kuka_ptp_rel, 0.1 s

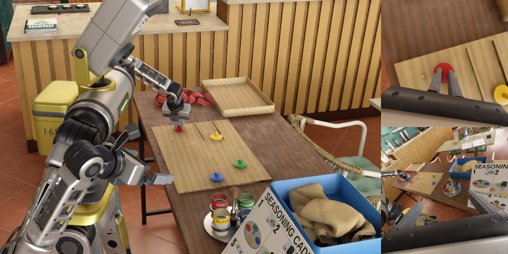R joints -20 48 75 142 -51 92 -10, 235 -266 370, 47 74 -48, 80 -59 -11, 110. L joints 93 115 -127 111 46 -58 -83, 193 603 37, 6 42 -91, 99 -15 0, 16. Torso joints 484. Base. Camera 416 -1182 949, -9 89 -46, 99 11 2

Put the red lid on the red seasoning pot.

L: GRIP(0.4)
